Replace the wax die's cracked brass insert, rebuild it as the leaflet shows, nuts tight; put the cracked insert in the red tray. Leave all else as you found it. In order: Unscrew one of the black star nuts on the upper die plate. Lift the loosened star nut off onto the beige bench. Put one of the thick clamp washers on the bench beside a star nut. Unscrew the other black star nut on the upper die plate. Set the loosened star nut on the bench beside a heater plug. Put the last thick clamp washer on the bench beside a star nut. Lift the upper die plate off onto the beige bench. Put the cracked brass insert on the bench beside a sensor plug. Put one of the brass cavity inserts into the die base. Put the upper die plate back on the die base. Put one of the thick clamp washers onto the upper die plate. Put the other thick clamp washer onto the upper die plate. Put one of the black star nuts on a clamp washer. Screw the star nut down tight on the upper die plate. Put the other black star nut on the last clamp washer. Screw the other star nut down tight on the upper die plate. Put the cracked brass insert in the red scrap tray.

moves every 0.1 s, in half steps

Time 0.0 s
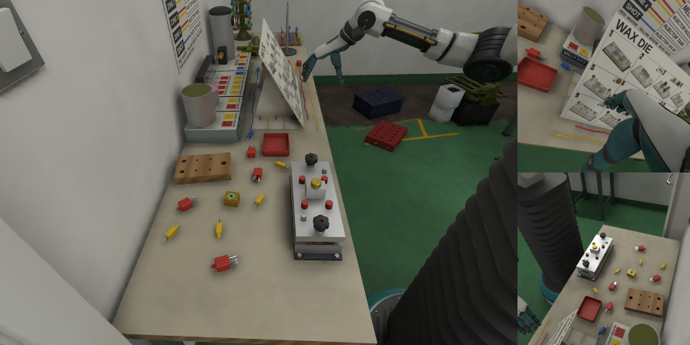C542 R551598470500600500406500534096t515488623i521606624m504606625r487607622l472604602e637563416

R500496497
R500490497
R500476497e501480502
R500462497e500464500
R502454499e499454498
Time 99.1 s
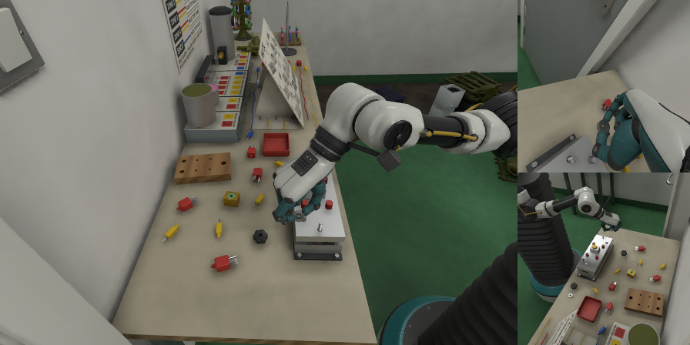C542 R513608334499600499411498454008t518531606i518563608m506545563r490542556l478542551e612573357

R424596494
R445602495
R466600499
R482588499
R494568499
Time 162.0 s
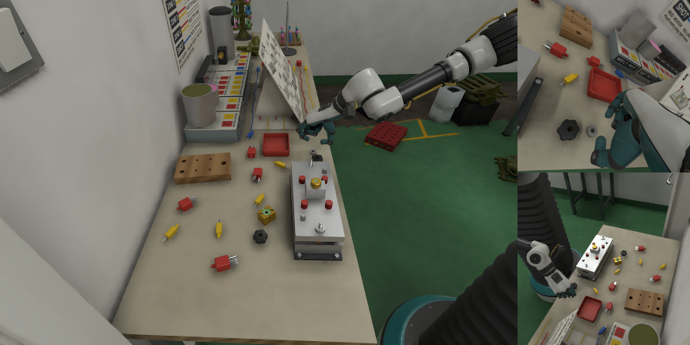C542 R540629425498600500408498539020t516523606i517571608m506544574r490540566l478539559e639552411

hold
R500496497
hold
R500504497
R499516498
R497532500
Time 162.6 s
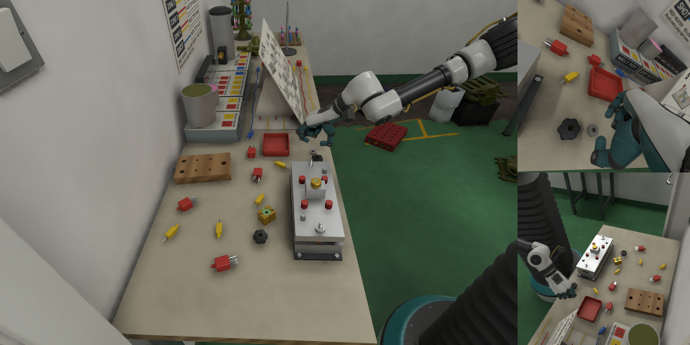C542 R540631425498600501408497539020t516523606i517571608m506544574r490540566l478539559e639554409

R497544500t500501500i500499500
R499542498t501505500i501495500
R500532497
R500516497i501495500
Rt500502500i500495500
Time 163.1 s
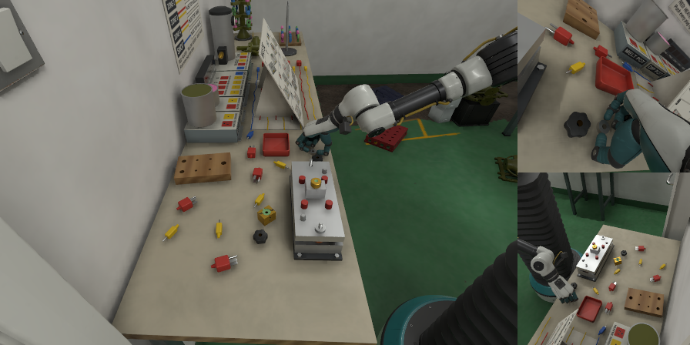C542 R539639425498600501408497539012t517527606i518566608m506544574r490540566l478539559e637560402

Ri500495500
Rt500498500i500499500
Rt500501499i500497499m500500499r500500499l501500499
Rt501504499i501495498m500500497r500500497l501500497
Rt501507498i501493497
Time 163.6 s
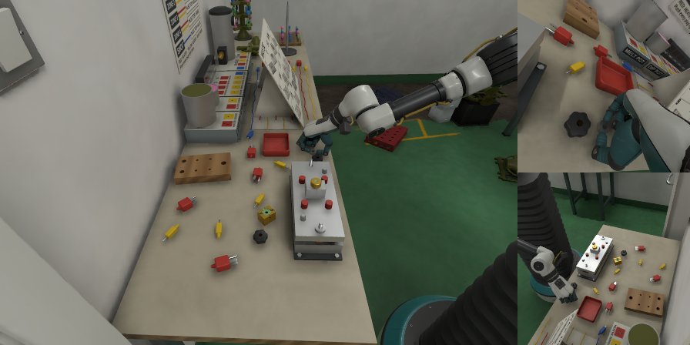C542 R539639425498600501408497539009t517529605i518561607m506544572r490540564l479539558e637560402

Rm500500497r500500497
Rt500506498i501493497m500500497r500500497l501500498
Rm500500497l501501498
R500492497m500500497r500500497l500501498
R499482496m500500497r500500497l500500498
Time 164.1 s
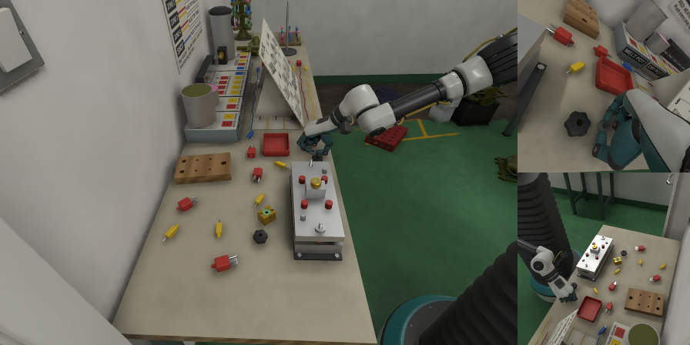C542 R540639425498600501408497539008t518530606i518562608m506544567r490540560l479540554e637560402

R497454492500496500500
R495426481500494500500m500500497r500501497l500501498
R492402461500490500500
R488396436500488500500
R481406408500486500500m500501498r500501499l500501499
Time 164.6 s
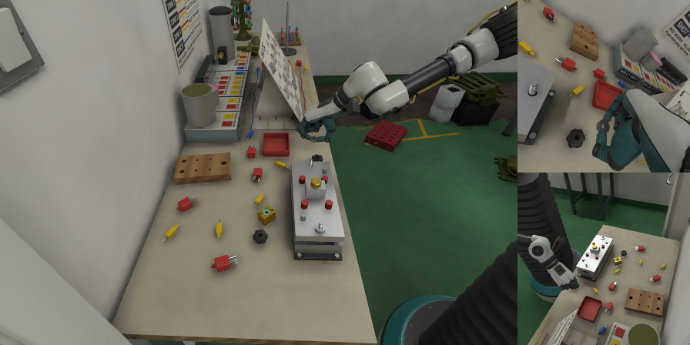C542 R537620417497600501406497533007t518530606i518562608m506544564r490541557l478541552e639549413

R477430390499486498500
R472458380499486498500
R473482384500488500500r499502499l500500499
R478500408500490500500
R487506439
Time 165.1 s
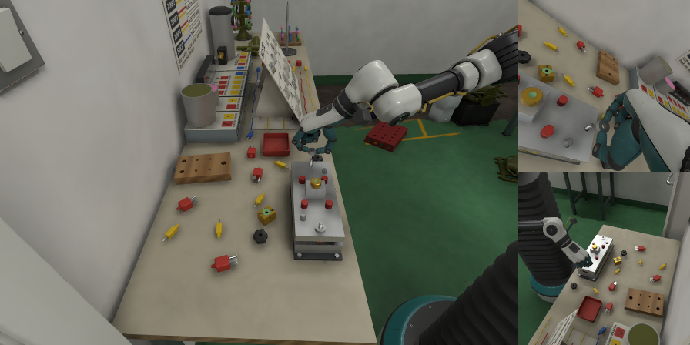C542 R531614392497600501403497523008t518530606i518562608m506545563r490543556l478542551e636560403

R495506471
R500502490500498500500
hold
hold
hold
R500498497
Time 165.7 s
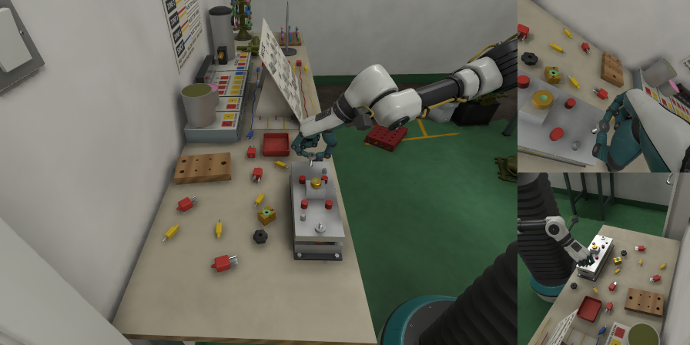C542 R531614389497600501403497522008t518530606i518562608m506545563r490543556l478542551e636563399

R502502499
R503504500
R503506500
R502504499
R500502497
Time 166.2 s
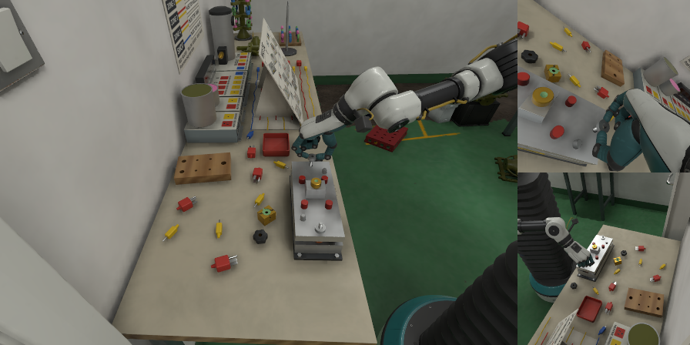C542 R531616390497600501403497522008t518530606i518562608m506545563r490543556l478542551e636563398

R499500498
R499500498
R500500497
R500500497
R502502499
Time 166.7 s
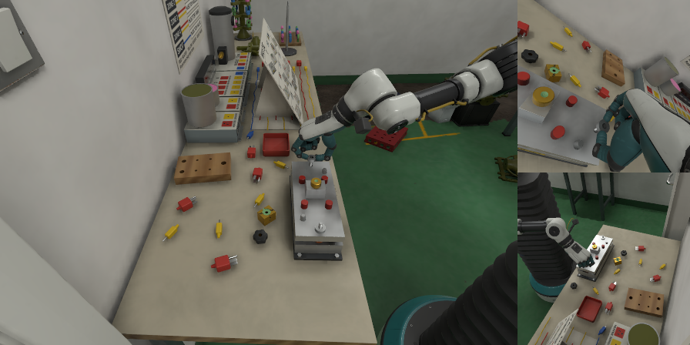C542 R531617390497600501403497522008t518531606i518562608m506545563r490543556l478542551e636564398

R502504499
R502508499
R500510497
R500510497
R500508497
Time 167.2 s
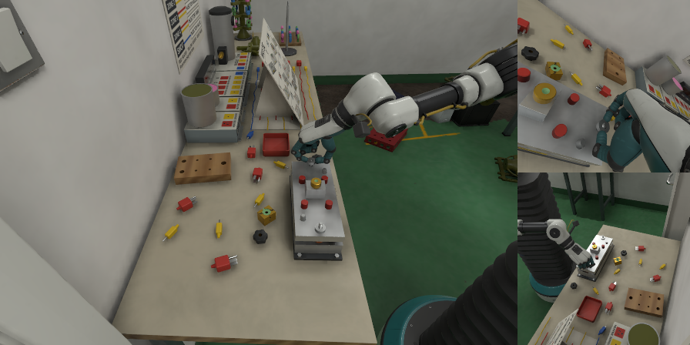C542 R531619390497600501403497522008t518531606i518562608m506545563r490543556l478542551e636565396

R502508499
R502508499i501493497
R502506499t500502499i501496499
Rt500499500i500500499
Rt500497500i500502500
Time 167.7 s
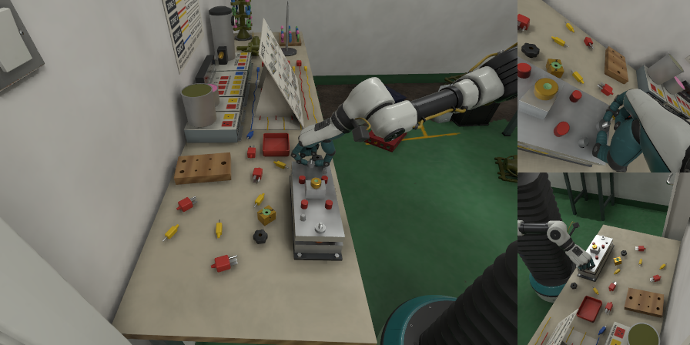C542 R531621390497600501403497522008t518530606i518563608m506545563r490543556l478542551e636566395

R500498497t499495500i499504500
Rt499492500i499508499m500499503r500499502l500499502
Rt499495500i499507499m500499506r500499504l500499503
Ri500504500r501497505l501498506
Rm500500506r500499506l501499504
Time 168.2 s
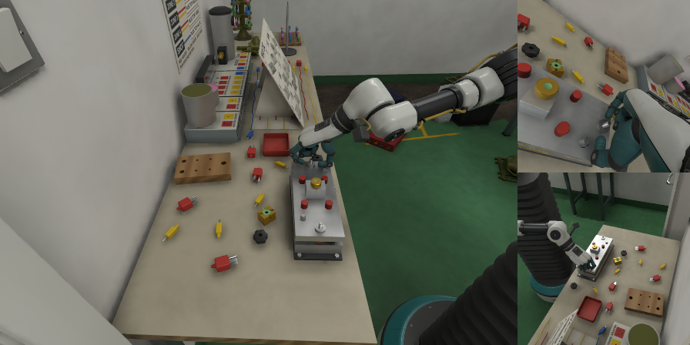C542 R531622390497600501403497522020t517523606i517571607m506544568r490541559l478540554e636566395

Rm500500506
Rm500500505r500500504l500500502
Rr500500502
Rr500500502l500500502
Rm500500501
R500494500t500495500i499505500r500500501
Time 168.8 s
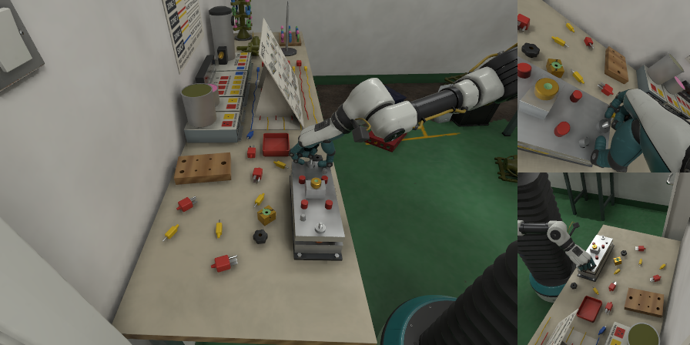C542 R531622390497600501403497522019t517523606i517571608m506544574r490541565l478540558e636566395

R500486500l501500501
R502474503500496500500
R507460515500482500500
R512456529502466499500l500499501
R520468545500448497500
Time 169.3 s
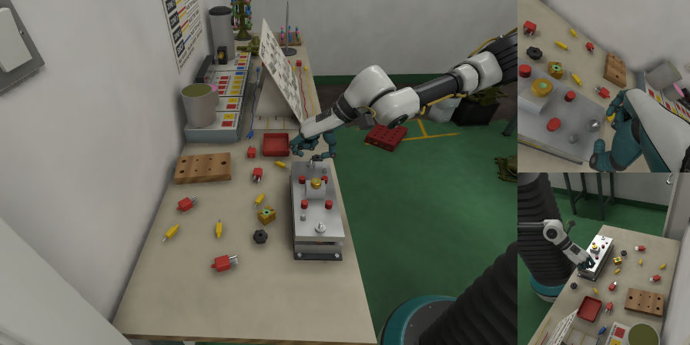C542 R532615393497600501401497511027t517518606i516576608m506544574r490540566l479540559e637558405

R526484556499438496500
R523498555499438498500
R519508546499446498500
R514516537499454498500
R514518534500458500500
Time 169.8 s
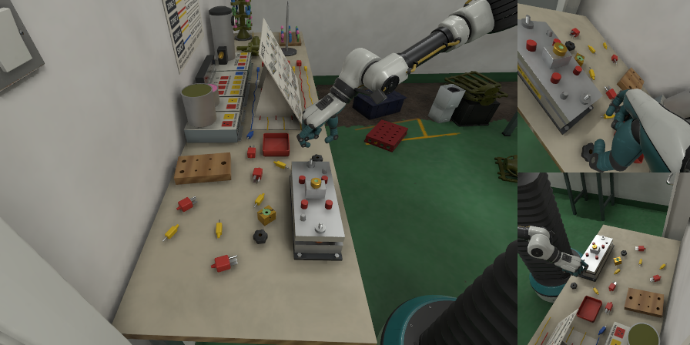C542 R537616405499600500406499465027t517518606i516576608m506544574r490540566l478539560e634536420

R512522531500458500500
R511530524502456499500
R509534518500454497500
R509534511500458500500
R506528508500464500500
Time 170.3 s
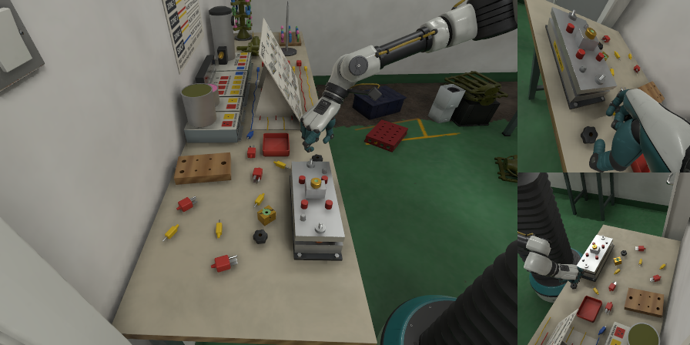C542 R540624411500600500424500435027t517518606i516576608m506544574r490540566l478539560e627541416

R504520502500476500500
R502508499502488499500
hold
R503496498
hold
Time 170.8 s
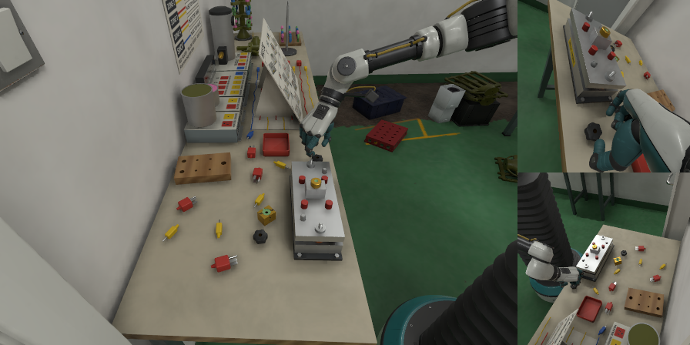C542 R540627412500600500432500427027t517518606i516576608m506544574r490540566l478539560e624545412

hold
R500508500
R500522500
R500538497
R499542496t500505500i500495500
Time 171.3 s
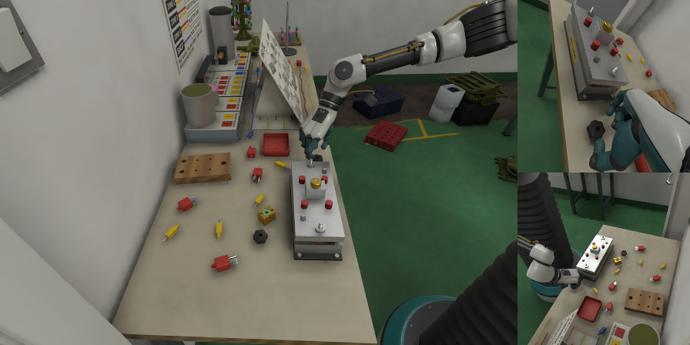C542 R540631412500600500432500427027t517518606i516576608m506544574r490540566l478539560e623548409

R500536497t501510500i501495500
R500524497i501495500
R503510498t500501500i501495500
Rt499495500i500497500
Rt499496500i500497499m500500499r500500499l501500499
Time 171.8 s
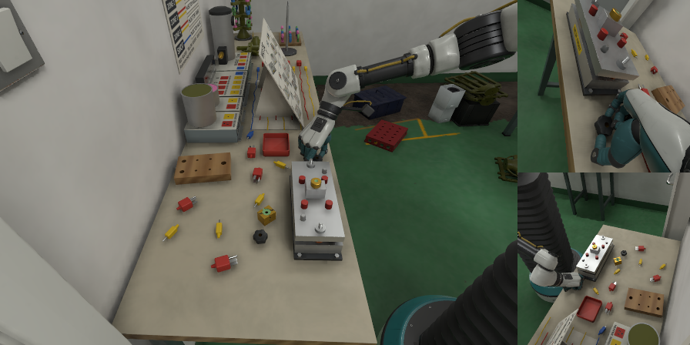C542 R540637412500600500432500427018t517524606i517569608m506544574r490540566l478539560e620552404

Rt500503499i500495498m500500497r500500497l501500497
Rt501510497i502490496
Rm500500497r500500497l501500497
Rt501509498i502491497m500500497r500500497l501500497
Ri501491497m500500497
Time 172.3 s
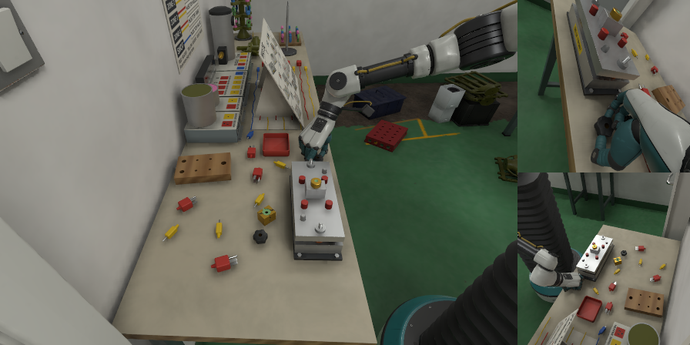C542 R540637412500600500432500427015t517524606i518566607m506544570r490540562l479539556e620552404

Rm500500497r500500497l500500498
R502492499m500500497r500500497l500500498
R500486497m500500497l500500498
R499466496500498500500
R499444493500492500500m500500497r500501498l500501499
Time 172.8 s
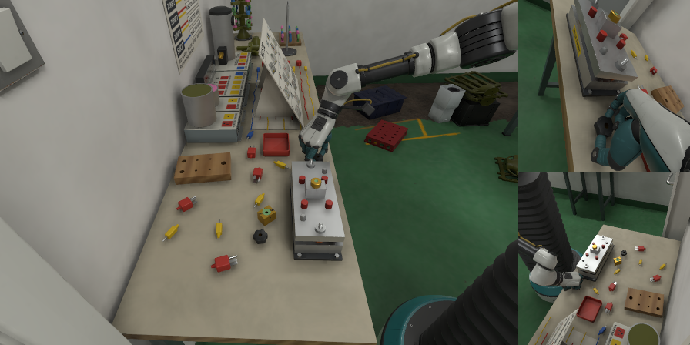C542 R540635412500600500432500427015t517525607i517567607m506544566r490540558l479539553e621551406

R496416482500486500500
R492402468500482500500
R481404446500480500500i502490496m500501499r499501499l500501499
R473416430500478500500
R469444418500478500500
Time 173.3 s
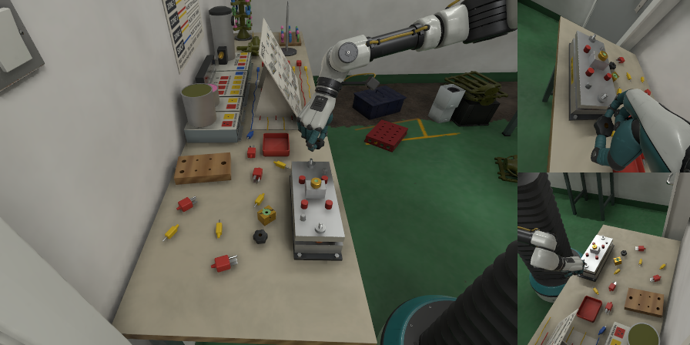C542 R536615403500600500443500418015t517525607i518566607m506544563r490541557l478541552e622541414

R467468416500478500500r500502499l500501499
R474492431499484498500
R481502454497490500500
R493504478
R500500490500498500500
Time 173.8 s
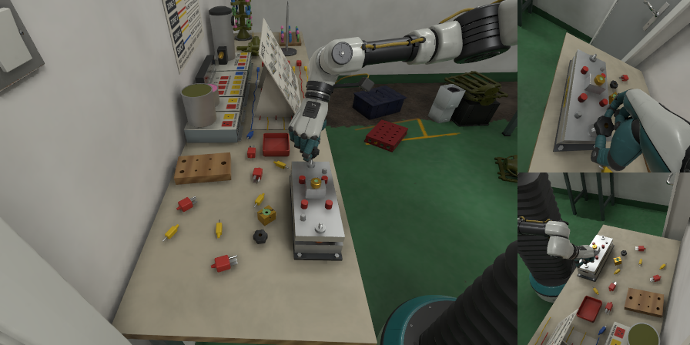C542 R530612389500600499454500411015t517525607i518566607m506545563r490543556l478542551e617549405

hold
hold
hold
R502498499
R500502500
R500506500
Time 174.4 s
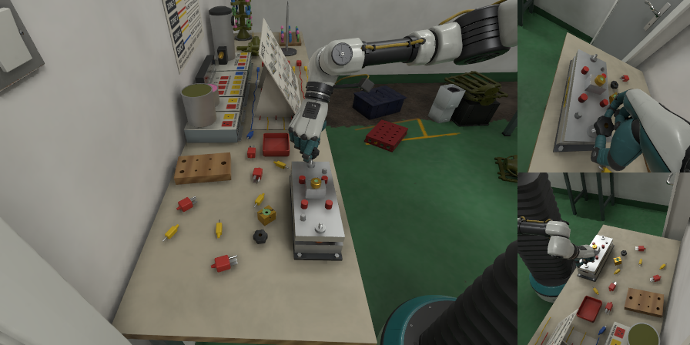C542 R530613389500600500454500411015t517525607i518566607m506545563r490543556l478542551e616549405

R500506500
R502504499501494502500
R502502499501482502500
R503500498500472500500
R500498497500466500500
